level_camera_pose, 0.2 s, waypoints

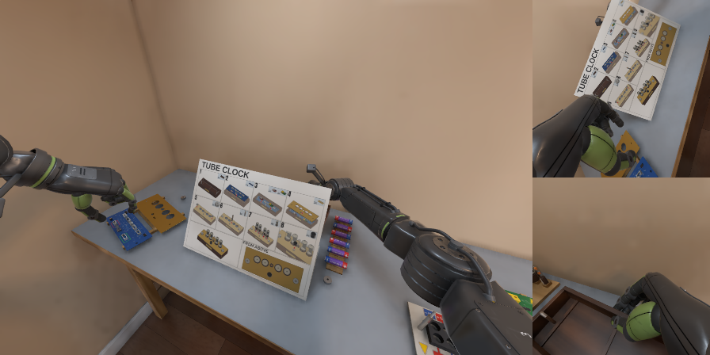R 131 469 617, -59 78 21, 34 0 94, 2, tips 15 37 124, 20 55 125, 4 54 124, -12 53 122, -27 52 109. L -344 298 334, -15 97 22, -85 -1 -53, 25, tips 15 -19 124, 15 -75 125, 6 -43 74, -10 -40 66, -21 -39 59. Base. Camera 1340, 0 52 85, 100 0 0
R533617404441578521534500594002t500500500i500500500m500500500r500500500l500500500 L414575334485597522415499447025t500500500i500500500m500500500r500500500l500500500 B500500500

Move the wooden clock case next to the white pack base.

R533617404441578521534500594000t503528487i500484493m501493497r501496498l500501500 Lm500500501r501500500
